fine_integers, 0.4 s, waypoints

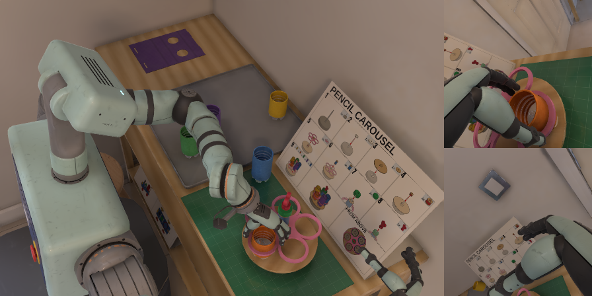R 495 -403 367, 24 97 -7, 90 -25 -37, 81, tips 13 -10 103, 18 89 104, 3 90 105. L 411 -161 120, -1 0 -100, -79 61 1, 72, tips 13 3 105, 18 -81 106, 4 -82 105. Base. Camera 49 -641 1116, 30 58 -75, 89 -45 1
49467,-40261,36724,-15610,-8002,-10832,8060,1260,-1035,10330,1784,8898,10428,339,8962,10529,41073,-16110,11971,13806,-28089,-72,7172,1256,299,10459,1754,-8110,10553,366,-8157,10531,0,0,0

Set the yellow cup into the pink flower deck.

49463,-40273,36720,-15613,-8003,-10831,8060,1258,-1031,10331,1785,8896,10429,337,8961,10529,42023,-17223,26981,13117,-28099,142,7183,1277,317,10459,1747,-8072,10546,372,-8180,10530,-3,0,0
